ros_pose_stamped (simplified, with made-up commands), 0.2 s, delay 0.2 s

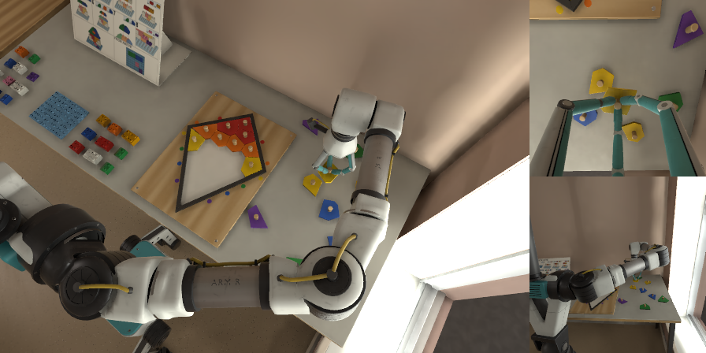R 633 -368 75, 0 0 -100, 90 -44 0, 10, tips 0 -11 199, 9 6 200, -11 7 199. Base. Camera 207 -473 941, 31 25 -92, 60 -80 -1
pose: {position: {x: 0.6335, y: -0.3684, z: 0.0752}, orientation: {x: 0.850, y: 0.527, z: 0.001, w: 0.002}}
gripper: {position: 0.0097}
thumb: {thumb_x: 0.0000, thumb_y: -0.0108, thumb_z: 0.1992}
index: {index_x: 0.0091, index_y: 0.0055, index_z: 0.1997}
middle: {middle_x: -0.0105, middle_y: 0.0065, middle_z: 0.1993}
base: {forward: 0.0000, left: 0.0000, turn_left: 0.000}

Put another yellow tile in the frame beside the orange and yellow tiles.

pose: {position: {x: 0.5944, y: -0.2703, z: 0.0808}, orientation: {x: 0.987, y: 0.159, z: -0.003, w: -0.001}}
gripper: {position: 0.0000}
thumb: {thumb_x: 0.0000, thumb_y: -0.0048, thumb_z: 0.1972}
index: {index_x: 0.0002, index_y: 0.0004, index_z: 0.1966}
middle: {middle_x: -0.0024, middle_y: 0.0015, middle_z: 0.1963}
